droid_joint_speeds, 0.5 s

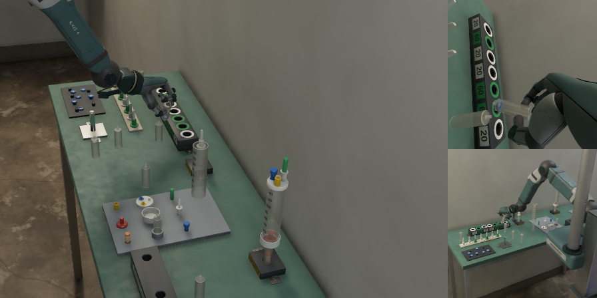R joints -19 57 95 -31 -35, 712 212 103, 52 -19 -83, 66 71 25, 8, tips 18 30 107, 19 61 107, 7 44 64. Torso joints 771. Base. Camera 497 -1267 980, 21 81 -56, 98 -21 6

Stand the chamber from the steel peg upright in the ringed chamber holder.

[0.07, 0.20, -0.37, 0.20, -0.66, 0.96, 0.000, 0.000, 0.000, 0.000, 0.000, 0.000, 0.000, 0.000, 0.000, 0.000, 0.000, 0.000, 0.000]
